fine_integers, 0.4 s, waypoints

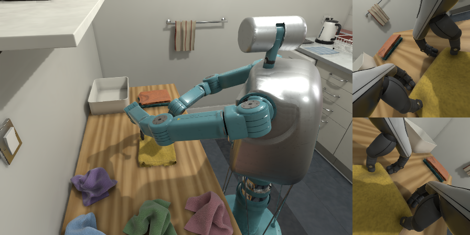R 499 15 27, -9 8 -99, 77 -63 -12, 35, tips 15 22 124, 21 72 125, 4 72 126. L 607 90 27, -5 11 -99, -36 93 12, 36, tips 15 -21 125, 21 -72 125, 4 -72 125. Base. Camera 37 838 772, 37 -74 -56, -89 -45 0
49854,1541,2689,-27350,-13005,727,3520,1508,2169,12436,2107,7157,12504,425,7220,12565,60741,8962,2679,5678,-30596,-1870,3568,1490,-2121,12471,2122,-7163,12518,430,-7215,12549,0,0,0

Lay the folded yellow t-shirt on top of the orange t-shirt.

49725,1562,2103,-27351,-13008,732,3516,1534,2184,12391,2104,7102,12510,427,7225,12561,60699,9056,2194,5676,-30598,-1862,3582,1496,-2103,12491,2119,-7205,12525,431,-7237,12482,10,2,-3
